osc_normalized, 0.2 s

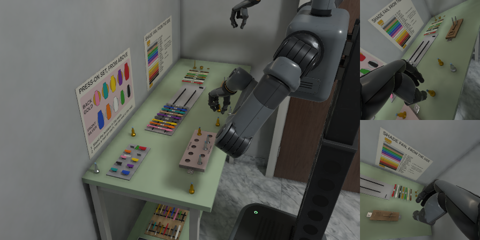R 437 -423 353, -1 0 -100, 97 -25 0, 22, tips 17 28 124, 25 66 125, 6 66 124, -13 40 66. L 371 -26 89, 0 0 -100, -92 39 0, 22, tips 16 -28 123, 25 -66 125, 6 -66 125, -13 -40 67. Base. Camera -5 1107 790, 38 -75 -54, -89 -45 0

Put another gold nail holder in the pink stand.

[0.000, 0.000, 0.000, 0.000, 0.000, 0.000, 0.54, 0.000, 0.000, 0.000, 0.000, 0.000, 0.000, 0.000, 0.000, 0.000, 0.000, 0.000, 0.000, -0.004, -0.004, -0.072, 0.000, 0.000, 0.000, 0.54, 0.000, 0.000, 0.000, 0.000, 0.000, 0.000, 0.000, 0.000, 0.000, 0.000, 0.000, 0.000, 0.000, 0.000, 0.000]
